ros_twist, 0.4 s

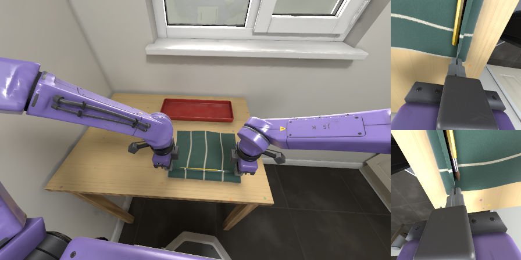R 382 -114 39, -1 -1 -100, 100 4 -1, 2. L 368 143 41, -1 0 -100, -100 -5 1, 2. Base. Camera 128 11 535, 66 9 -75, 13 -99 0

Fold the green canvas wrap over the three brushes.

right_twist: {linear: {x: 0.045, y: 0.001, z: -0.024}, angular: {x: 0.00, y: -0.01, z: 0.00}}
right_gripper: {position: 0.016}
left_twist: {linear: {x: 0.049, y: 0.003, z: -0.025}, angular: {x: 0.00, y: -0.01, z: 0.00}}
left_gripper: {position: 0.016}
cmd_vel: {linear: {x: 0.000, y: 0.000}, angular: {z: 0.000}}
